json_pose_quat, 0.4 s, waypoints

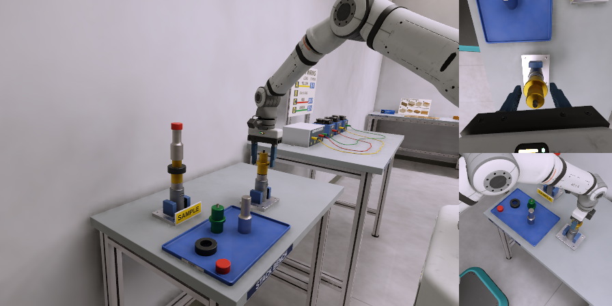R 675 -247 156, -1 0 -100, 99 14 -1, 59. Base. Camera 170 548 417, 62 -75 -24, -76 -65 5
{"arm": {"position": [0.675, -0.247, 0.156], "rotation": [0.005, -0.655, -0.756, 0.003], "gripper": 0.059}, "base": [0.000, 0.000, 0.000]}

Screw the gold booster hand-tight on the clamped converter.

{"arm": {"position": [0.675, -0.246, 0.156], "rotation": [0.005, -0.656, -0.755, 0.003], "gripper": 0.015}}
